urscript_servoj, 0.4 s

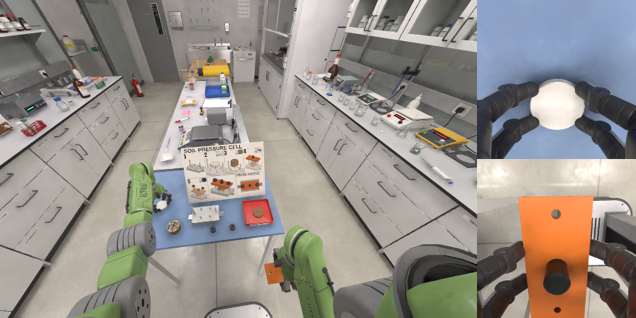R joints -2 -56 46 125 115 154 -63, 239 -191 75, 0 0 -100, -100 0 0, 53, tips 19 -34 146, 18 35 146, -18 35 146, -18 -34 146. L joints 15 29 28 36 142 114 -98, 612 338 17, 0 0 -100, 70 -71 0, 33, tips 20 24 145, 18 -25 145, -18 -25 145, -18 27 146. Torso joints 760. Base. Camera 115 -10 762, 73 -9 -68, -12 -99 0
servoj([-0.0394, -0.9784, 0.7974, 2.1871, 2.0073, 2.6830, -1.0975]) # right
rq_move(148) # right
set_thumb([0.019, -0.034, 0.146]) # right
set_index([0.018, 0.035, 0.146]) # right
set_middle([-0.018, 0.035, 0.146]) # right
set_ring([-0.018, -0.034, 0.146]) # right
servoj([0.2585, 0.5074, 0.4871, 0.6346, 2.4842, 1.9940, -1.7071]) # left
rq_move(188) # left
set_thumb([0.020, 0.024, 0.145]) # left
set_index([0.018, -0.025, 0.145]) # left
set_middle([-0.018, -0.025, 0.145]) # left
set_ring([-0.018, 0.027, 0.146]) # left
set_torso([0.760])
set_base([0.000, 0.000, 0.0000])

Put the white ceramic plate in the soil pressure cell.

servoj([-0.0387, -0.9798, 0.7978, 2.1885, 2.0074, 2.6830, -1.0982]) # right
rq_move(178) # right
set_thumb([0.019, -0.003, 0.136]) # right
set_index([0.017, -0.010, 0.127]) # right
set_middle([-0.019, -0.011, 0.126]) # right
set_ring([-0.019, 0.011, 0.126]) # right
servoj([0.2433, 0.4338, 0.7494, 0.6445, 2.2983, 2.3036, -1.8770]) # left
rq_move(218) # left
set_thumb([0.019, 0.003, 0.137]) # left
set_index([0.019, 0.006, 0.133]) # left
set_middle([-0.018, 0.008, 0.132]) # left
set_ring([-0.018, -0.007, 0.132]) # left
set_base([0.000, 0.000, -0.0001])
